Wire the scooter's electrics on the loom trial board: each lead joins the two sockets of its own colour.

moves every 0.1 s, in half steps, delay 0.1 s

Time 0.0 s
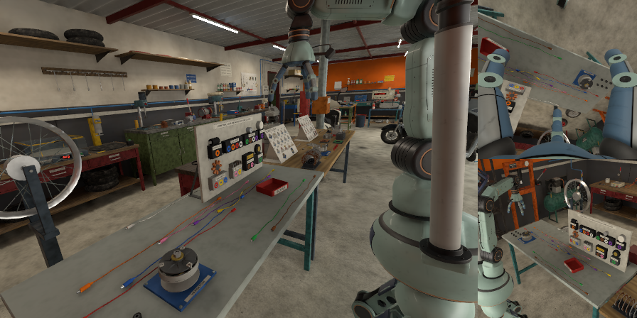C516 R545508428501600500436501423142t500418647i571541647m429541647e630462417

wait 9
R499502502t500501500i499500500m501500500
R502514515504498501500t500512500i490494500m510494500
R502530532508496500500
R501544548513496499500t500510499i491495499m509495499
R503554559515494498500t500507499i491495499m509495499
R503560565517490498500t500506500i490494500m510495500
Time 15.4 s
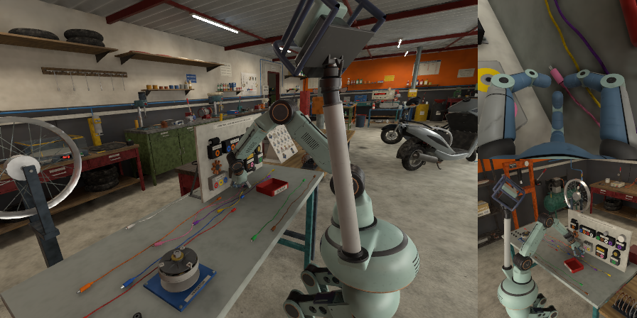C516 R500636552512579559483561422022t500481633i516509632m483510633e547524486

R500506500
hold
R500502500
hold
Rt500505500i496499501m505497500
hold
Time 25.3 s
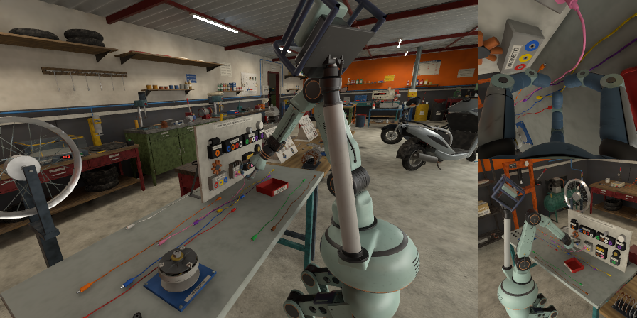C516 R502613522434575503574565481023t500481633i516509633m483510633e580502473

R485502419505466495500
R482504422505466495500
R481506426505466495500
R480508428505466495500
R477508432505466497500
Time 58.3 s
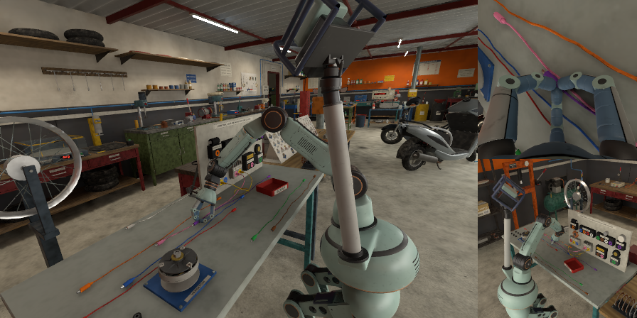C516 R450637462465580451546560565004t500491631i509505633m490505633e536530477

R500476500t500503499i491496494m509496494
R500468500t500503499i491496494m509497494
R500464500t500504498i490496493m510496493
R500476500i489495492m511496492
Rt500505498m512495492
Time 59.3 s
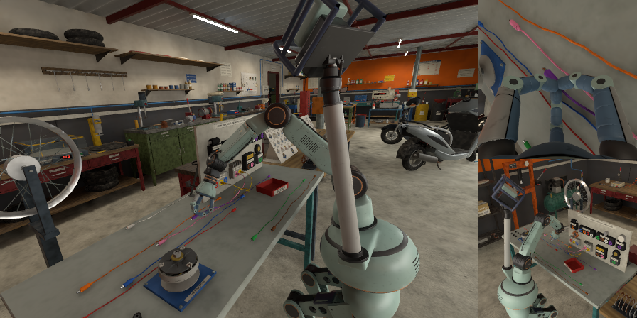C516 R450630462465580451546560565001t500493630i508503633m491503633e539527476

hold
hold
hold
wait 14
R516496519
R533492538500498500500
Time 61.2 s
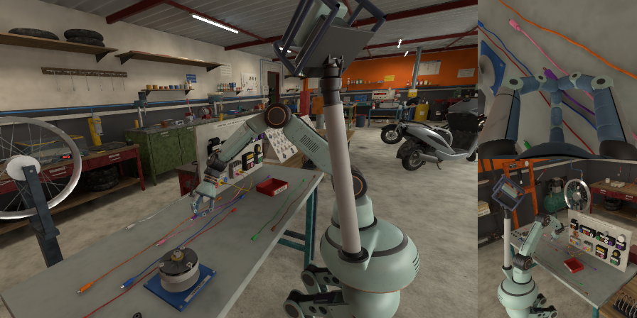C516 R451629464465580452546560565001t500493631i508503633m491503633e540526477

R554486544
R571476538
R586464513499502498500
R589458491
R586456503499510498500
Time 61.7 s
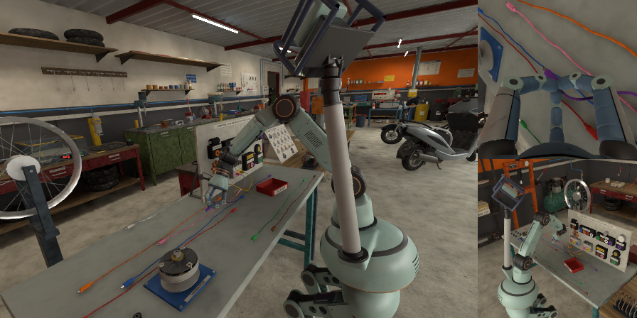C516 R468623471465580451547560565001t500493631i508503633m491503633e555515477

R584454527499520496500
R579458553499528496500
R568464568497532495500
R561466579497534497500
R558466584499536498500
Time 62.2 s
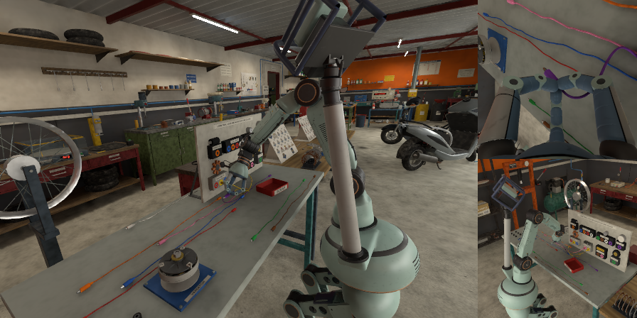C516 R489611483456580459562560551001t500493631i508503633m491503633e574504473

R555468586501536498500
R553472587501536498500
R551472588501536498500
R549472588502534501500
R549472588502534501500
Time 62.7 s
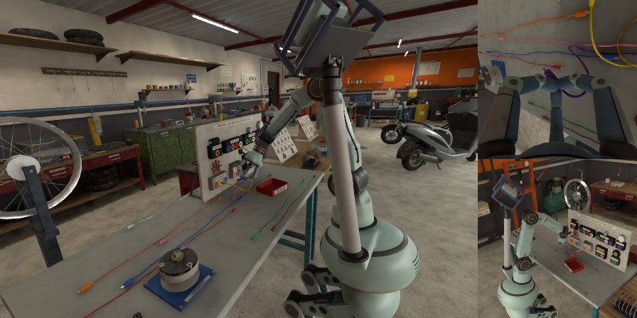C516 R503603507445580475575560527001t500493631i508503633m491503633e584501469

R549474588502534501500
R548474590502534501500
R548472592501534502500
R546474591501532502500
R544476591501530502500
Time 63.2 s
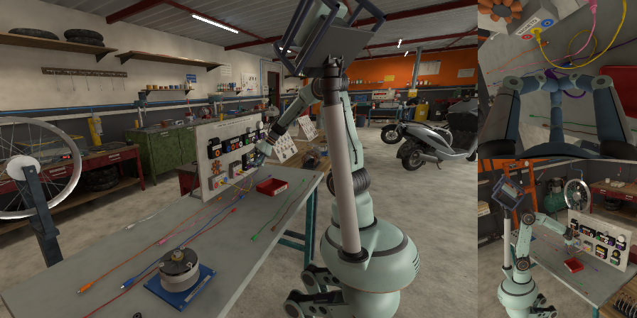C516 R516595532439579494579562503001t500493631i508503633m491503633e586500469

R543474593501528502500
R543474593501528502500
R543474593503528503500
R543474593503526505500
R543476595503524505500
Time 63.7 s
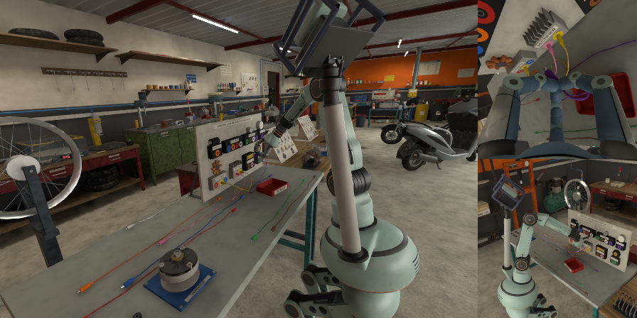C516 R528588558437577511575564483001t500493631i508503633m491503633e586502476

R541476594503524505500
R537476591505522505500
R537474593505520505500
R532476596505520505500
R529478599505518505500
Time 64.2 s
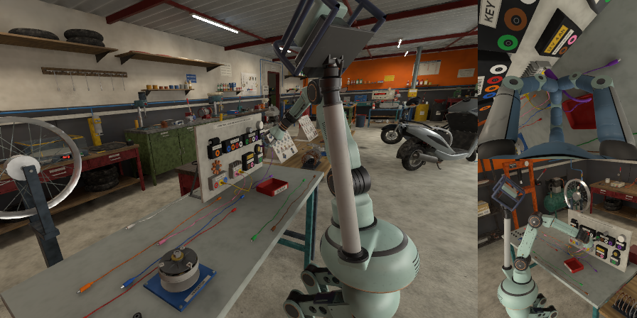C516 R539581587437573528566568469001t500493631i508503633m491503633e586506488

R518482592505516505500
R507484587505514505500
R487492565503510505500
R472502542503504503500
R476502518
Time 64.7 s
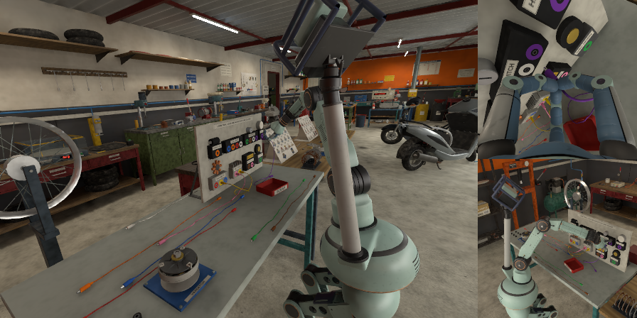C516 R540578607438570535560571464001t500493631i508503633m491503633e586513501

R491500504
hold
hold
hold
hold
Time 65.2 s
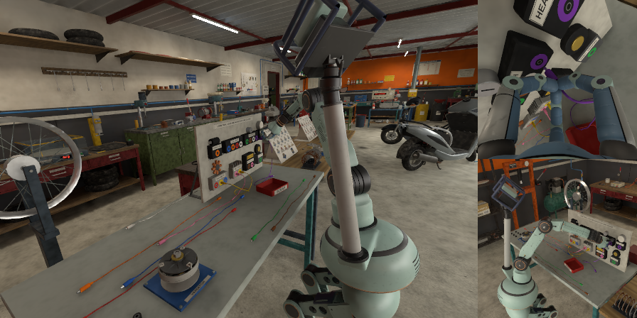C516 R537578608438569536560572465001t500493631i508503633m491503633e586514501

hold
hold
hold
hold
hold
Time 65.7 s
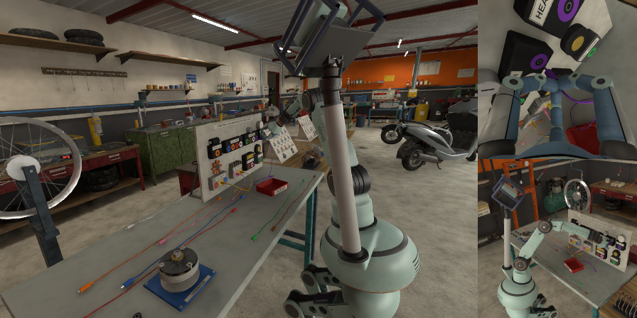C516 R537578608438569536560572465001t500493631i508503633m491503633e586513501

hold
hold
hold
hold
hold
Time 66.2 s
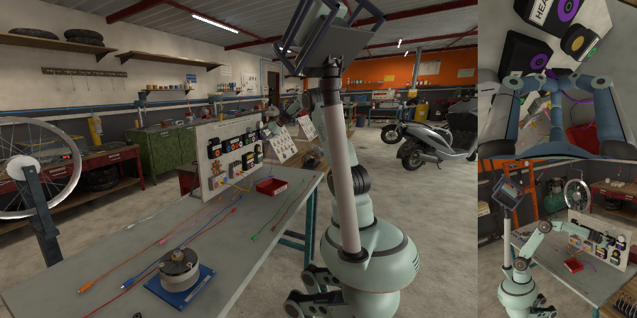C516 R537578608438569536560572465001t500493631i508503633m491503633e586513501

hold
hold
hold
hold
hold
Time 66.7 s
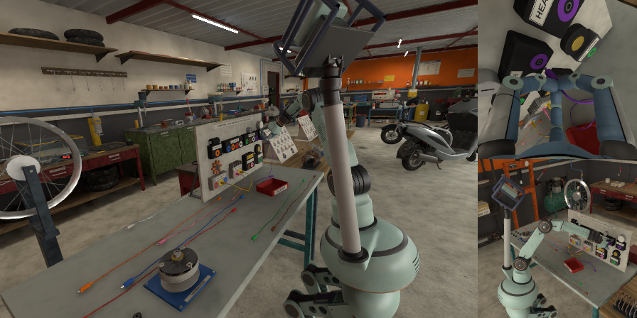C516 R537578608438569536560572465001t500493631i508503633m491503633e586513501

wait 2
R499500502
R496496505
R494494507
R494496507
R492498506
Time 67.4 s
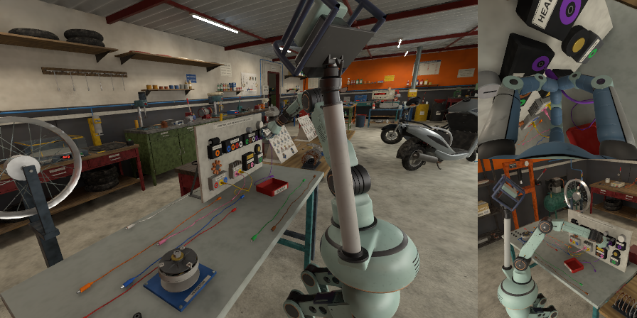C516 R537577609438569536560572465001t500493631i508503633m491503633e585514502

R490500506
R490500506
R490500508
R490500508
R486500506t500505497i487494491m513495491
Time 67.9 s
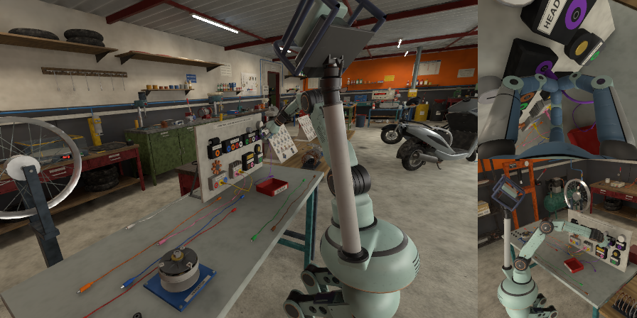C516 R535577611438569536560572465001t500494630i508504633m491503633e585515504

R483500508
R483500510
R482500512
R480502511
R480504511
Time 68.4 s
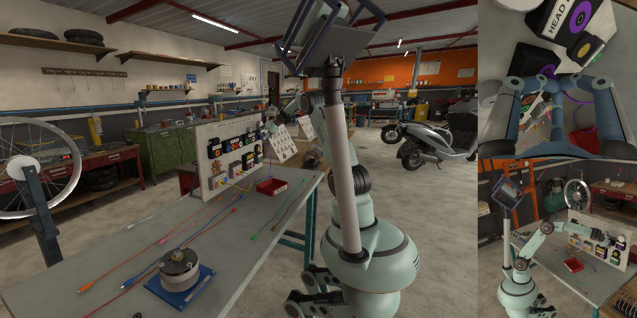C516 R533577612438570536560572465001t500495630i508505633m491505633e584517505

R478502513t500504497
R475504514
R472504517
R470504519
R495504505500500500500
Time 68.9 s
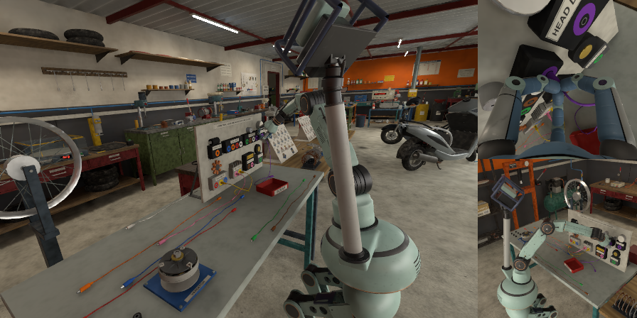C516 R532576613438570536560572465002t500497629i508508632m490508632e584517506

R495506503
hold
hold
hold
hold
R496504501
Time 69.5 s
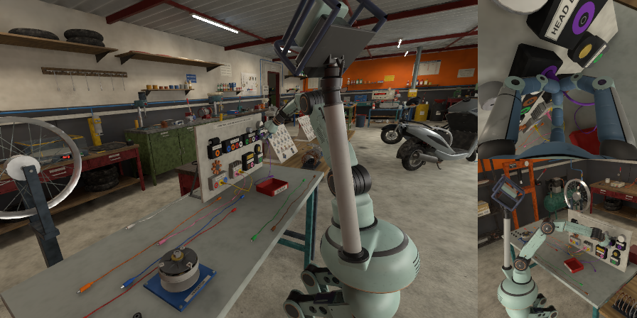C516 R532577612438570536560572465001t500495630i508506633m490506633e584517505

R501504496
R503504497
hold
Rm513494490
hold
R500500500
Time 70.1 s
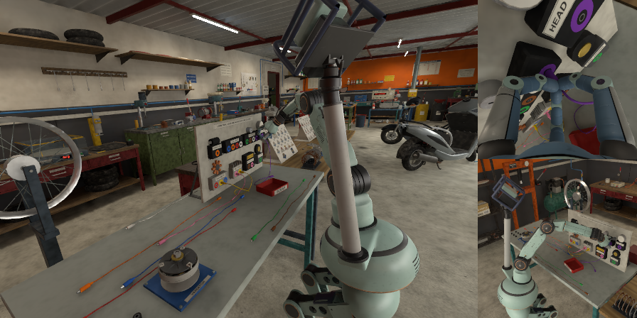C516 R533577612438570536560572465001t500494630i508504633m491503634e584516504

hold
hold
R499500502t500501498i492496493m508497493
Rt500493501i501501497m500502497
R500500500t500488503i508505499m494506499
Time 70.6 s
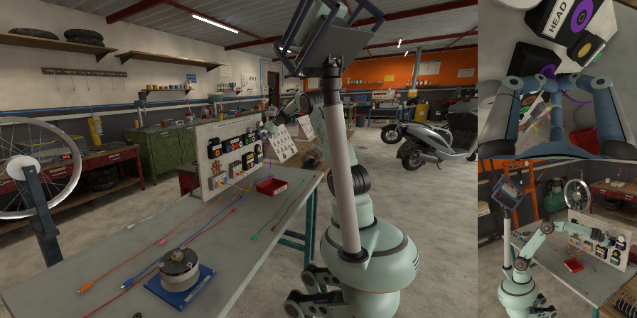C516 R533577612438570536560572465002t500492630i508504632m490503633e584516505

R505496497t500489503i509506500m492507500
R515490492t500492502i508505501
R525484484500502500500t500497500i503502501m497502501
R541484470497508503500
R555492457495516505500
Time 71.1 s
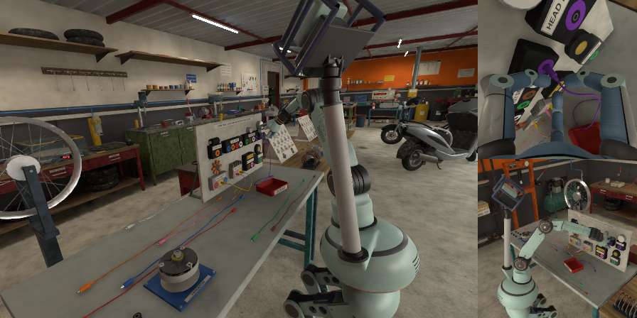C516 R539574608438569537558572463023t500480633i517509633m483510633e586512500

R561506452494524507500
R559522452492530508500t500501500
R552534454490534508500
R545540458490534506500
R539542463492534506500
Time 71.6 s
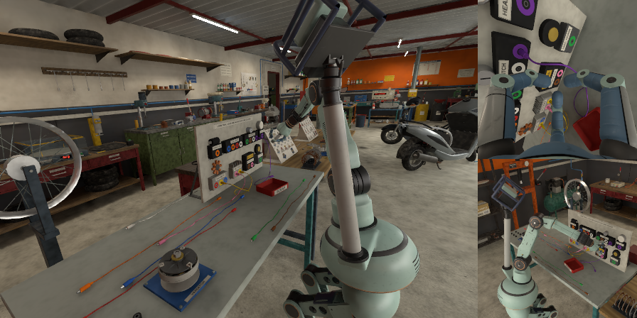C516 R554580596445568549540572444022t500481633i517509633m483510633e588504485

R532540465494536507500
R523536469495534505500
R518536472495534503500
R513534475497536503500
R508532477497536503500
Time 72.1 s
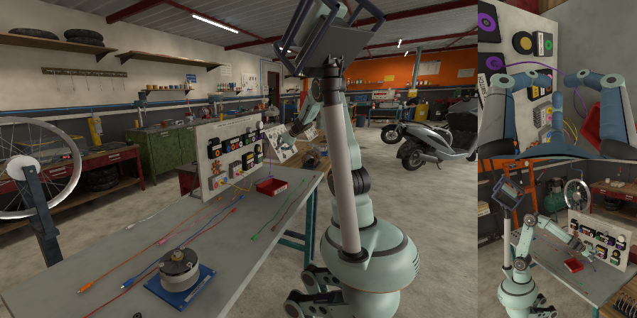C516 R561591588461568562514571431022t500481633i517509633m483510633e588501475

R504532478496536501500
R499530481496536499500
R495528482496536499500
R492528483496536499500
R489528487496536499500
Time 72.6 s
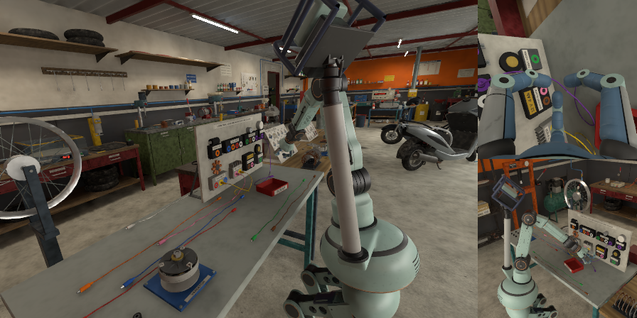C516 R561598583484570570490569428022t500481633i517509633m483510633e586501472

R489528489497536497500
R486524492495534496500
R482524491493536496500
R481522493493536496500
R481524493493534496500
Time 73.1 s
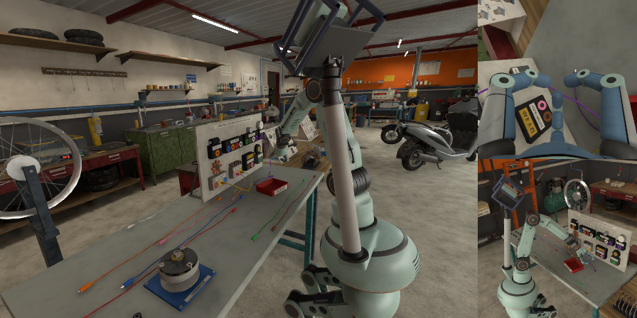C516 R557606580512574567466566433022t500481633i517509633m483510633e581503477

R481524495491534495500
R478524496491534495500
R477526500491534495500
R476528504491536495500
R473530507489534495500
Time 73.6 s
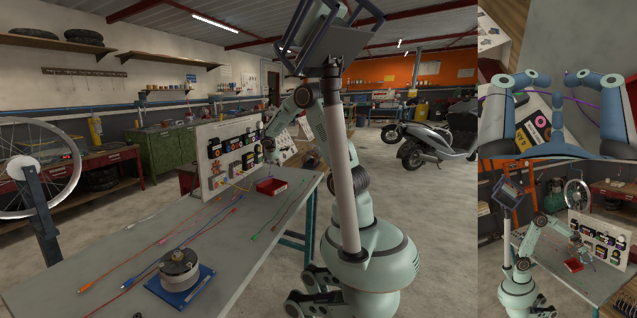C516 R553612579533577554450563441022t500481633i517509633m483510633e571511488

R468536510488532497500
R462546517490530497500
R458552526494524498500
R461548529498514499500
R470536525
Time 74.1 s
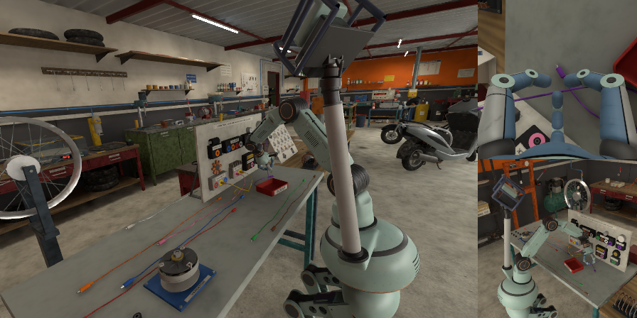C516 R543624584547580538438561450022t500481633i517509633m483510633e558526502

R484518514
R495506505
hold
hold
hold
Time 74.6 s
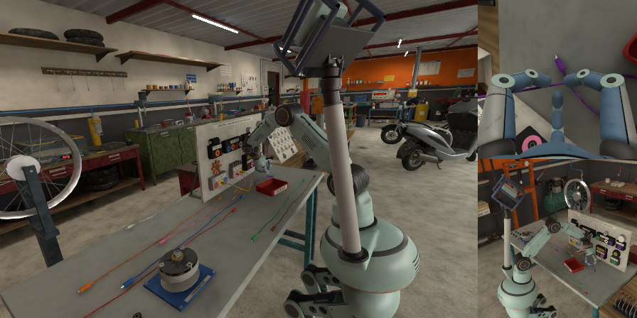C516 R541627586547580539438561450022t500481633i517509633m483510633e557529504

hold
hold
hold
hold
R502502501
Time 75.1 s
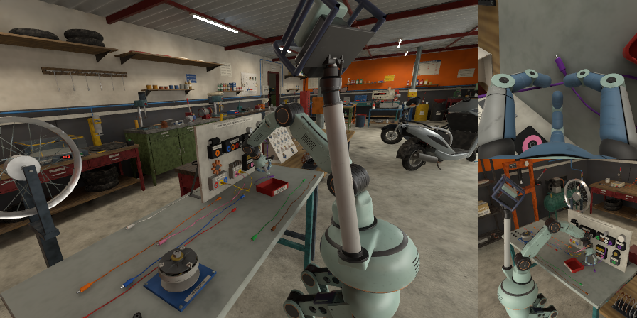C516 R541627586547580539438561450022t500481633i517509633m483510633e557529504

R509512506498496499500
R515524512498492501500
R519532515499490502500
R519530515500490500500
R510526509500494500500
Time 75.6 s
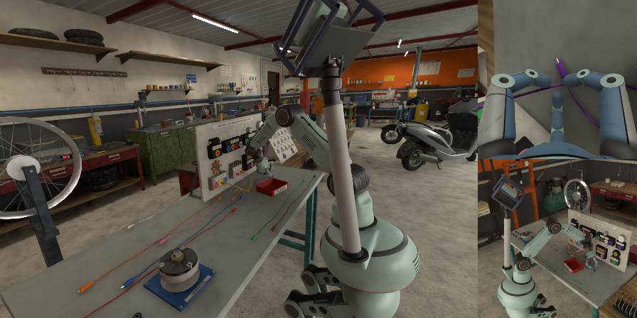C516 R545633589544580541442560445022t500481633i516509633m483510633e558530506

R503524503
R500518500
R500512500
hold
R500502500
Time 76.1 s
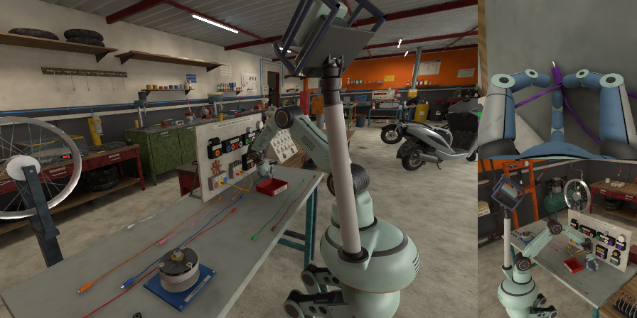C516 R545637589543580541442560445021t500481633i516508632m483509633e557532508

Ri501502501
R500502500m500500499
Rt500505500i496499501m505497500
R500504500
Rt500505500i496499501
R500504500t500504500i496499500m505498499
R500504500501498498500t500504500i495499500m505498499
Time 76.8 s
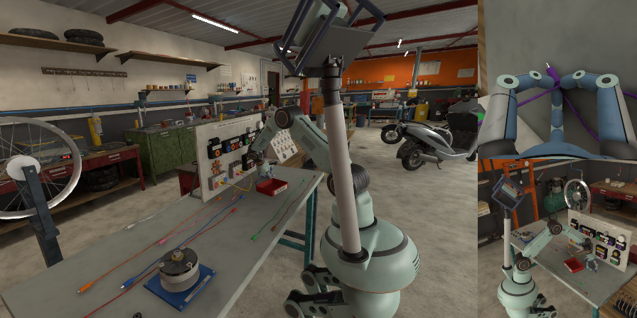C516 R545637589543580541442560445010t500487633i512506632m488506633e557532508

R499504502t500499500i495499500m505498500
R499506502t500499500i495498500m505497500
Ri495498500m506497499
Rt500501499i498501499m503500498
Rt500505497i494499496m507498494
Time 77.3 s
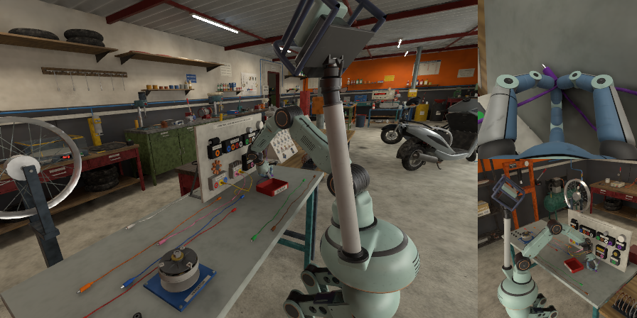C516 R545637589543580542443560444007t500486633i509503633m490504634e557532508

hold
R502500501
R502494501t500503499i493499497m508498495
R500486500i493499496m509497494
R500476500
